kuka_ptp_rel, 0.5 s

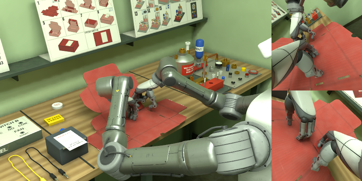R joints 51 22 -29 97 37 -89 22, 720 -78 828, 0 -1 -100, 88 48 -1, 27, tips 15 21 122, 17 81 123, 7 47 81, -11 43 71. L joints 58 27 -32 88 75 -84 -26, 695 48 819, 1 0 -100, -17 98 0, 58, tips 12 -14 134, 25 -88 135, 6 -88 135, -11 -89 131. Torso joints 562. Base. Camera -261 893 1573, 66 -62 -43, -69 -72 -2

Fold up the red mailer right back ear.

R: PTP_REL {A1 -0.26, A2 0.54, A3 1.36, A4 5.65, A5 -9.34, A6 -7.80, A7 13.80}
R: GRIP(27.7)
L: GRIP(63.5)
L: SET_index({index_x 0.8, index_y -1.2, index_z -0.6})
L: SET_middle({middle_x -1.0, middle_y -1.3, middle_z -0.3})
